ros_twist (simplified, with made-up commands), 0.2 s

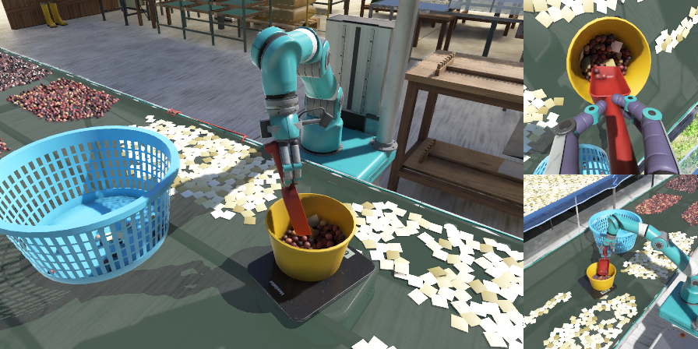R 546 206 198, 14 25 -96, 66 70 28, 9, tips 0 -12 121, 10 8 122, -10 16 122. Camera 1053 545 608, -65 -52 -55, -62 79 -2

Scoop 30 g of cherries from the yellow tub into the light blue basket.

twist: {linear: {x: 0.006, y: 0.007, z: 0.001}, angular: {x: -0.24, y: -0.15, z: 0.15}}
gripper: {position: 0.000}
thumb: {thumb_x: 0.000, thumb_y: 0.000, thumb_z: 0.000}
index: {index_x: 0.000, index_y: 0.000, index_z: 0.000}
middle: {middle_x: 0.000, middle_y: 0.000, middle_z: 0.000}
